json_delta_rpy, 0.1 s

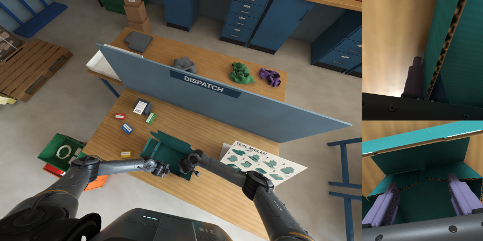R 233 -15 889, 1 1 -100, -97 24 -1, 74. L 177 115 817, -2 -17 -98, 97 -24 2, 7. Base. Head 10 69. Camera 215 10 1814, 36 6 -93, 18 -98 0

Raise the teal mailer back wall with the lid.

{"right": {"position": {"x": 0.7, "y": 0.8, "z": -0.9}, "grip": 0.79}, "left": {"grip": 0.00}}
